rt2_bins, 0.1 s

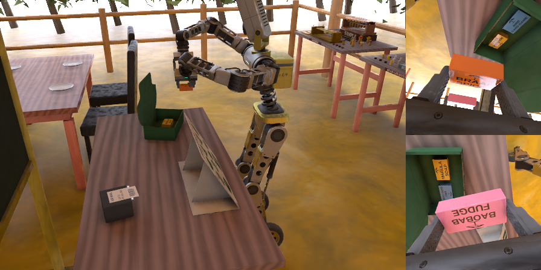R 461 -85 321, 0 24 -97, -100 0 0, 91. L 462 127 320, 0 -62 -79, 100 0 0, 69. Base. Camera 526 1874 906, -8 -89 -45, -100 9 -2

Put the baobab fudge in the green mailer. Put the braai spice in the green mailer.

0 128 128 128 128 128 128 47 128 128 128 128 128 128 99 143 128 120
